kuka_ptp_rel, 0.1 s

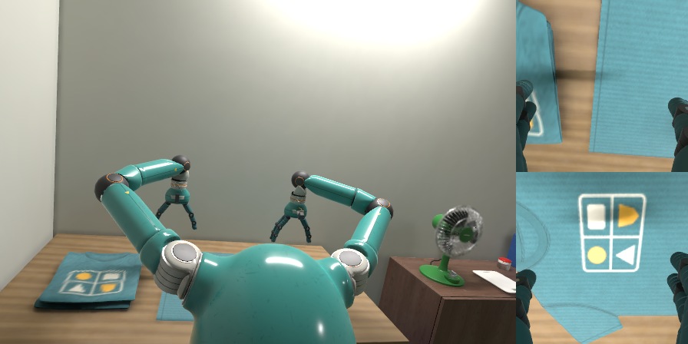R joints 135 76 -79 107 114 -98 -27, 469 -193 201, 0 0 -100, 0 100 0, 126, tips 0 -75 146, 12 74 147, -12 74 147. L joints 137 76 -88 90 -68 97 -46, 540 253 202, 0 0 -100, 0 -100 0, 126, tips 0 75 145, 12 -74 147, -12 -74 147. Torso joints 356. Base. Camera -681 252 669, 96 -23 -18, -21 -97 14

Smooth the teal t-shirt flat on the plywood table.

R: PTP_REL {A1 -0.21, A2 0.08, A3 0.08, A4 -0.19, A5 -0.16, A6 -0.07, A7 -1.05}
R: SET_thumb({thumb_x 0.0, thumb_y 2.5, thumb_z 0.0})
R: SET_index({index_x 0.0, index_y -2.5, index_z 0.0})
R: SET_middle({middle_x 0.0, middle_y -2.5, middle_z 0.0})
L: PTP_REL {A1 -0.16, A2 -0.06, A3 0.13, A4 -0.27, A5 -0.10, A6 0.07, A7 -1.19}
L: SET_thumb({thumb_x 0.0, thumb_y -2.5, thumb_z 0.0})
L: SET_index({index_x 0.0, index_y 2.5, index_z 0.0})
L: SET_middle({middle_x 0.0, middle_y 2.5, middle_z 0.0})
